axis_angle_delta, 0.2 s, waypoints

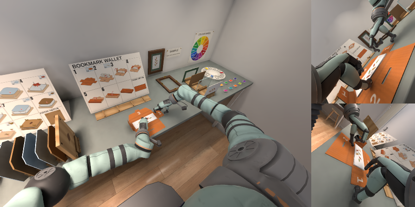R 487 -348 11, 8 19 -98, 36 91 21, 35, tips 12 7 93, 13 72 94, 5 37 62. L 458 -216 23, 51 -23 -83, -75 35 -56, 0, tips 13 -18 103, 16 -27 66, 5 -30 61. Base. Camera 123 -47 579, 57 -41 -72, -53 -85 6

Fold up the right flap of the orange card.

right position: 0.1 -0.1 -0.2; rotation: -0.33 0.71 -0.62 0.2; gripper: 3.5; thumb: 0.0 0.0 0.1; index: 0.0 -0.1 0.0; middle: 0.0 0.0 0.0
left position: 0.2 -0.1 -0.5; rotation: 0.23 -0.80 0.55 0.1; gripper: 0.2; thumb: 0.0 0.5 0.1; index: 0.0 0.0 0.0; middle: 0.0 0.1 0.0
base: 0.0 0.0 0.0
